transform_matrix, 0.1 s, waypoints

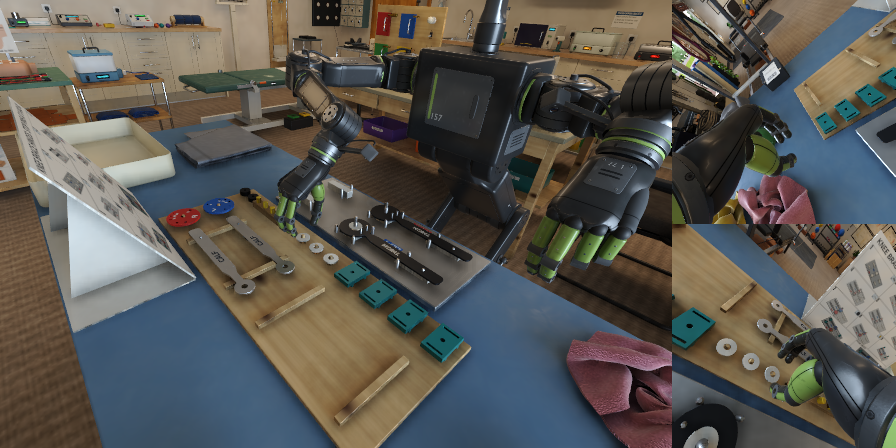R 561 -22 52, 2 -1 -100, 100 1 2, 41, tips 15 19 124, 24 75 126, 6 74 125, -10 41 65, -21 39 59. L 479 392 181, 0 1 -100, -100 -1 0, 24, tips 15 -27 125, 24 -67 125, 6 -67 125, -10 -40 66, -21 -39 60. Base. Camera 905 456 440, -57 -62 -55, -76 65 4
right matrix: -0.011 1.000 0.025 0.561 1.000 0.011 -0.005 -0.022 -0.005 0.025 -1.000 0.052; gripper: 0.041; thumb: 0.015 0.019 0.124; index: 0.024 0.075 0.126; middle: 0.006 0.074 0.125; ring: -0.010 0.041 0.065; little: -0.021 0.039 0.059
left matrix: 0.008 -1.000 -0.001 0.479 -1.000 -0.008 0.008 0.392 -0.008 0.001 -1.000 0.181; gripper: 0.024; thumb: 0.015 -0.027 0.125; index: 0.024 -0.067 0.125; middle: 0.006 -0.067 0.125; ring: -0.010 -0.040 0.066; little: -0.021 -0.039 0.060
base: 0.000 0.000 0.000

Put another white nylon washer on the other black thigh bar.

right matrix: -0.010 1.000 0.028 0.561 1.000 0.010 0.000 -0.022 -0.001 0.028 -1.000 0.048; thumb: 0.016 0.018 0.124; index: 0.024 0.074 0.126; ring: -0.010 0.040 0.065
left matrix: 0.008 -1.000 -0.001 0.478 -1.000 -0.008 0.008 0.392 -0.008 0.001 -1.000 0.181; thumb: 0.015 -0.027 0.124; little: -0.021 -0.039 0.058
